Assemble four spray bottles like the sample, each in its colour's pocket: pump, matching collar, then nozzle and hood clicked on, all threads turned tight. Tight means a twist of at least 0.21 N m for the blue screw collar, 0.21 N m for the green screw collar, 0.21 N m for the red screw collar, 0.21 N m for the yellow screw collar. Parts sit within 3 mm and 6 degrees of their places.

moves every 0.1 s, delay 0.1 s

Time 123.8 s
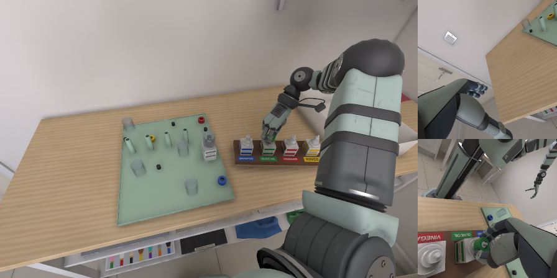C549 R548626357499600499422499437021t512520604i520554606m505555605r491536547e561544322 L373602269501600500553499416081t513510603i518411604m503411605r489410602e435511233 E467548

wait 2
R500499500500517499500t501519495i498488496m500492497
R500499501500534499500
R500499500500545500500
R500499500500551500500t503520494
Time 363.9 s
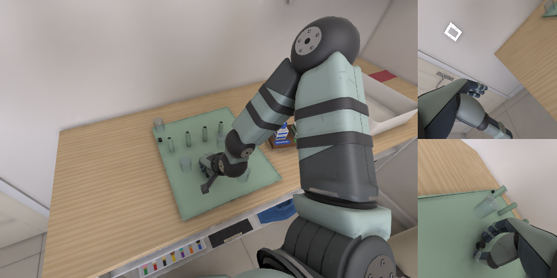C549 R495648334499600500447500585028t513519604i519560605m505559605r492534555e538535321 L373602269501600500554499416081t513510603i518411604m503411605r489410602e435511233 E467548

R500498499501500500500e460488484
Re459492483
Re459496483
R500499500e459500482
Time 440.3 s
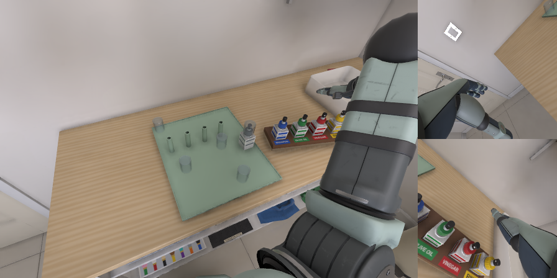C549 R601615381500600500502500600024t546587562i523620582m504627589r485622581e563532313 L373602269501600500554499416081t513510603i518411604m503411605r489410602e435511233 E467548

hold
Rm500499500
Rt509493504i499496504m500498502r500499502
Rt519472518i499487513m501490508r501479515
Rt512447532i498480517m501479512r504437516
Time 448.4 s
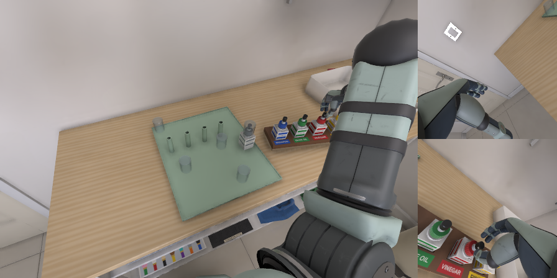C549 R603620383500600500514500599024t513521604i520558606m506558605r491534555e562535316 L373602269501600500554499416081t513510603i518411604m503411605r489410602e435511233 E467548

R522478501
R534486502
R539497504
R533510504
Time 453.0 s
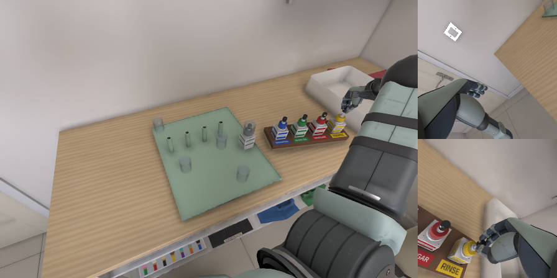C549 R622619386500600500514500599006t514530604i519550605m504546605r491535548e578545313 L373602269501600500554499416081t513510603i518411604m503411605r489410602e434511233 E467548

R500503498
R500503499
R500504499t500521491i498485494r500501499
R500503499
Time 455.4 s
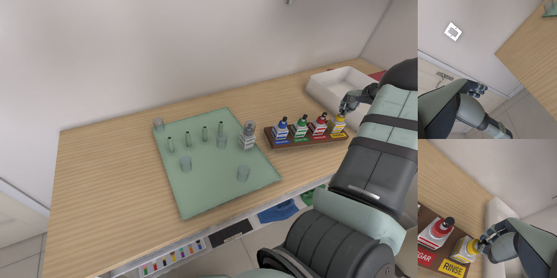C549 R622623386500600500513500599002t512532603i519550605m502542603r491537547e579547315 L373602269501600500553499416081t513510603i518411604m503411605r489410602e435511234 E467548

R501508498
hold
R501508499
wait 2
R501510499
R501511499
Rt505528484i498482492
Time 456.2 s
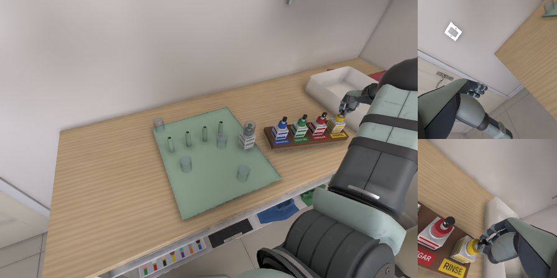C549 R622623387501600501513499599002t512532603i519550605m502541603r491537547e579548315 L373602269501600500554499416081t513510603i518411604m503411605r489410602e435511234 E467548

R501511499
hold
Rt503517491i497490496
Rt501504498i500501500
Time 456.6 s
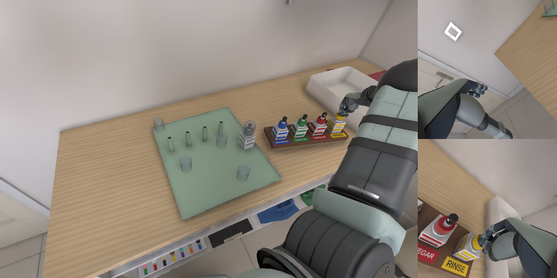C549 R622625386500600500514500599000t513544598i519539601m504533598r491537547e579548315 L373602269501600500553499416081t513510603i518411604m503411605r489410602e435511234 E467548

Rt498483503
Rt500484502
Rt499483502m500501500
Rt499487503m499504503
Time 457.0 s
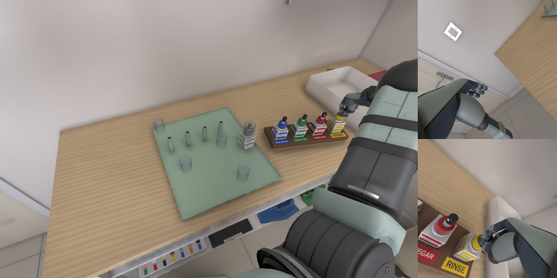C549 R622625386500600500514500599000t512540597i519538601m505530596r491537547e579548315 L373602269501600500554499416081t513510603i518411604m503411605r489410602e435511234 E467548

Rt499490504m498505504
Rm498506504
Ri500501501m498507505
hold
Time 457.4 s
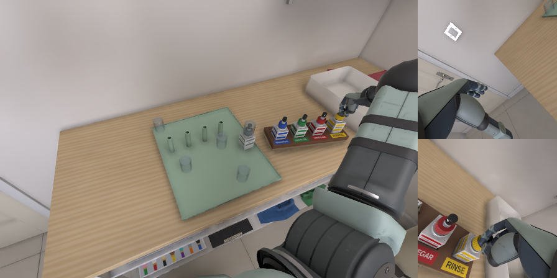C549 R622625386500600500514500599000t513539596i519538601m505529596r491537547e579548315 L373602269501600500554499416081t513510603i518411604m503411605r489410602e435511234 E467548

hold
hold
R501501499i500500499m498507505
R500500497
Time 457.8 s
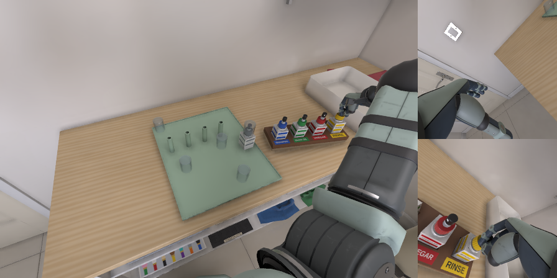C549 R622625386500600500514500599000t513539597i519539601m505530596r491537547e579548315 L373602269501600500554499416081t513510603i518411604m503411605r489410602e435511234 E467548

R500499496m498508505
R500498494i499499500
R499497492
R499496491i499498499
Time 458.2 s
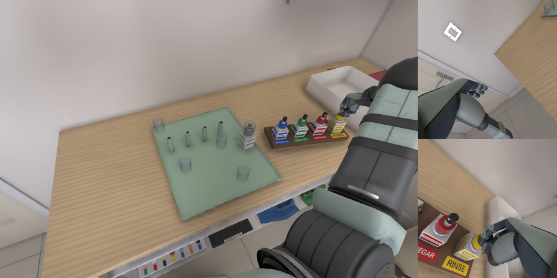C549 R622625384500600500514500599000t513539597i520539601m505531596r491537547e578547314 L373602269501600500553499416081t513510603i518411604m503411605r489410602e435511233 E467548

R499494492i499497498
R499493492i500501500m499502502
R499490494i500501500
R499487495t498488505
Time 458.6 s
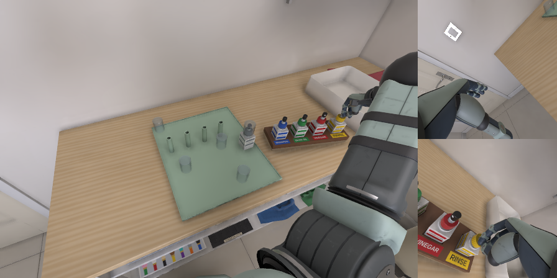C549 R621623381500600500514500599000t513539597i520539601m505531596r491537547e577544313 L373602269501600500554499416081t513510603i518411604m503411605r489410602e434511233 E467548

R499483497t497486506
R499482498t498486505
R500488499t497485505
R500495499
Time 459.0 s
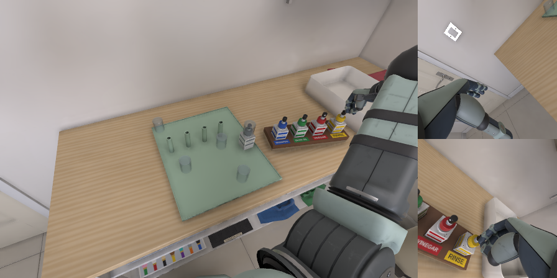C549 R621617380500600500514500599000t513537598i520541602m503530597r491537547e575540311 L373602269501600500554499416081t513510603i518411604m503411605r489410602e434511233 E467548

Rt497484506
hold
Rt498487505i500499500m501502500
Rt508489505i501507502m500506503r500499501
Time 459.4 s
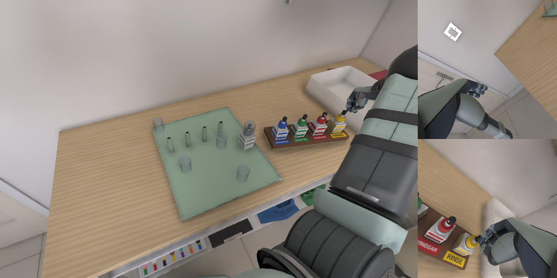C549 R621616380500600499514501599000t513537599i520541602m503530597r491537547e575540311 L373602269501600500554499416081t513510603i518411604m503411605r489410602e434511233 E467548

Rt529507498i506536504m498524512r500495514
Rt541528485i505560494m496558513r498510543
Rt535544471i501566479m498586490r495552551
Rt508550462i500543479m501573477r494589520
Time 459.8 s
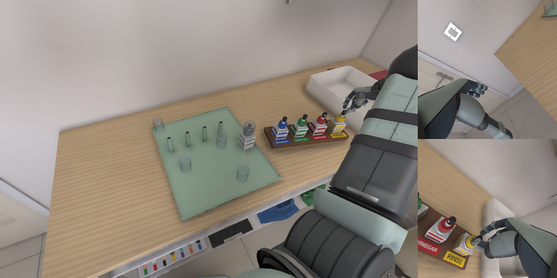C549 R621616380500600500514500599016t540536601i525574606m501555609r492531563e575540311 L373602269501600500554499416081t513510603i518411604m503411605r489410602e434511233 E467548

Rt491538471i497519487m504539479
Rt493519483i498507494r499534488
Rt494505497i495494506m501497502r500506496
Rt497489508i492470519m500468515r501483510
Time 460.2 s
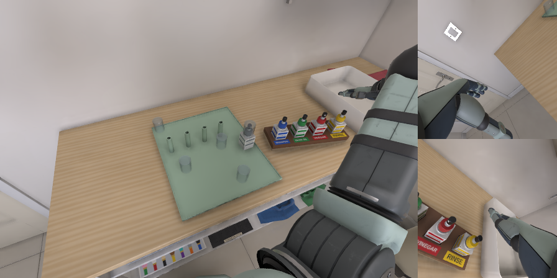C549 R621616380500600500514500599023t550585563i523616586m503625590r486616587e575540311 L373602269501600500554499416081t513510603i518411604m503411605r489410602e434511233 E467548

Rt490476512i492441522m500428505r503441508
Rt482465508i495436512m501422475r505422479
Rt474463497i499452501m502446461r505439459
Rt480472495i501476497r503474460
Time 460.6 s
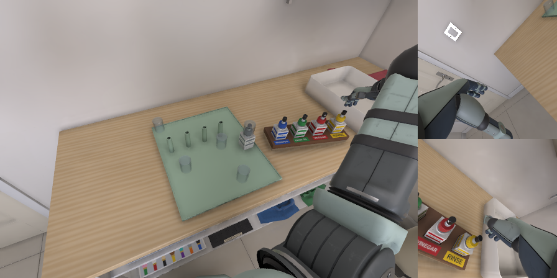C549 R621616380500600500514500599000t539566574i514566608m504557597r489559596e575540311 L373602269501600500554499416081t513510603i518411604m503411605r489410602e434511233 E467548

Ri501490498r501496481
Rt495495497i500497499m500498494r500500494
R500499499501500500500t497498498m500499496
R500499501506502501500t498498499i500499500m500500497r500500499
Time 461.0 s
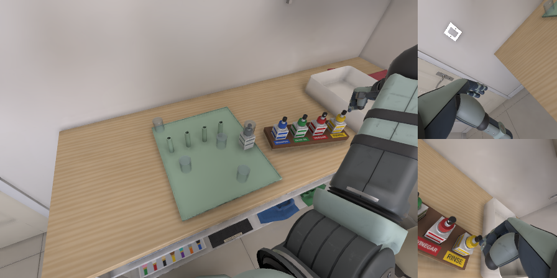C549 R621616380500600500514500599000t520539569i515541605m505537565r492534557e575540311 L373602269501600500554499416081t513510603i518411604m503411605r489410602e434511233 E467548

R501500503512503501500
R501500504515504501500t499499500
R501501504516504501500
R501501505516504501500e504504500
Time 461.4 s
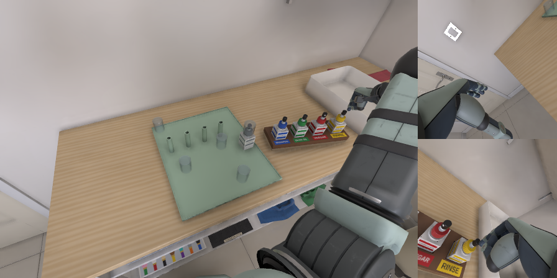C549 R622616382499599514518486597000t518537568i515541605m505537562r492534556e576539310 L373602269501600500554499416081t513510603i518411604m503411605r489410602e434511233 E467548

R501501505515504501500e502506503
R500500502509502501500e501505503
hold
hold
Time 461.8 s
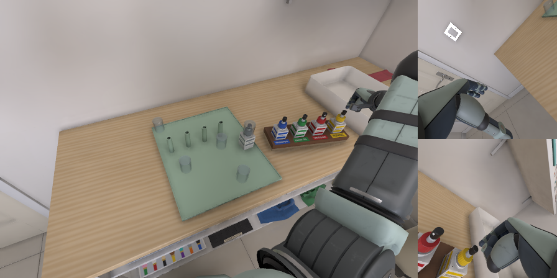C549 R622617385499594533523468592000t518537568i515541605m505537562r492534556e577540310 L373602269501600500554499416081t513510603i518411604m503411605r489410602e434511233 E467548

hold
R500502498
R501505497501500500500e500506504
R501506497e498507506
R500505498e498506506
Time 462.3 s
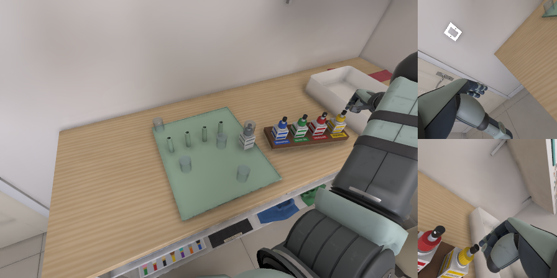C549 R622618385499594534522467592000t518537568i515541605m505537562r492534556e578542311 L373602269501600500554499416081t513510603i518411604m503411605r489410602e434511233 E467548

R499504499
R499504499
R500504499
R500505498
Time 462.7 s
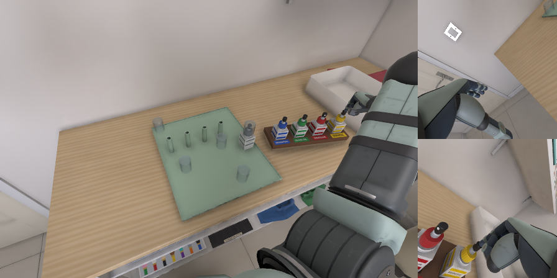C549 R622620385499594534522467592000t518537568i515541605m505537562r492534556e577543312 L373602269501600500553499416081t513510603i518411604m503411605r489410602e434511233 E467548

R500506498i500499500
hold
hold
hold
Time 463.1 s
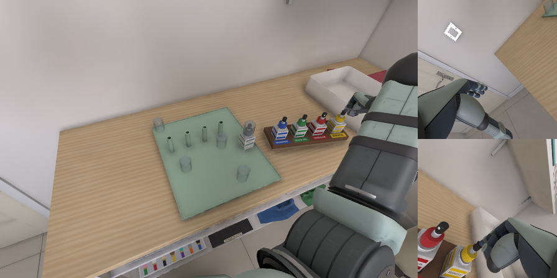C549 R622620385499594535522466591000t518537568i514541605m505537562r492534556e578544313 L373602269501600500554499416081t513510603i518411604m503411605r489410602e435511234 E467548

R501507499
R501509499
hold
hold
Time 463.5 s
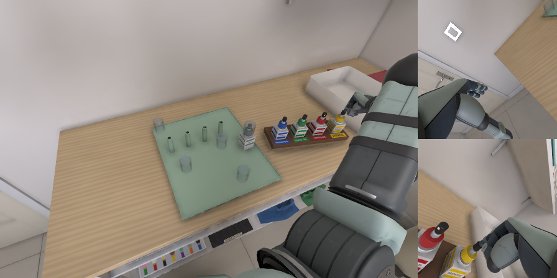C549 R623620386499594535522466591000t518537568i515540605m505537562r492534556e578544313 L373602269501600500554499416081t513510603i518411604m503411605r489410602e435511234 E467548

hold
R501510498
R501512498
Ri500499500
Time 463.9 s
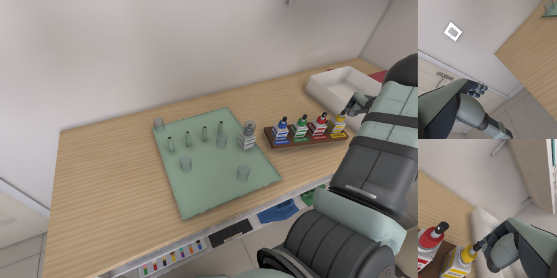C549 R623620386499593535522466591000t518537568i514541605m505537562r492534556e578544313 L373602269501600500554499416081t513510603i518411604m503411605r489410602e435511234 E467548

hold
Ri500498499
hold
Ri500497499
